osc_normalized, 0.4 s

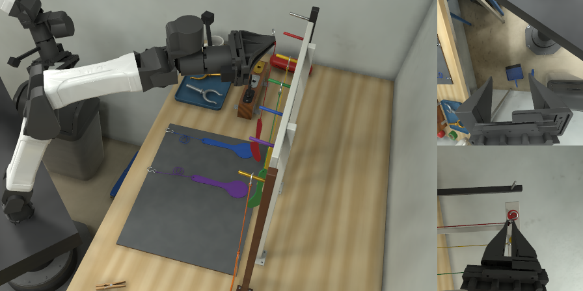R 666 -477 489, 89 -46 4, -10 -10 99, 9. L 279 34 111, -1 -38 -92, -62 73 -30, 75. Camera 136 -1046 1080, 37 51 -78, 84 -54 4

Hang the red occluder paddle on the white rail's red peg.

[0.010, -0.016, 0.055, 0.236, -0.270, -0.289, 1.00, 0.000, 0.000, 0.000, 0.000, 0.000, 0.000, -1.00]
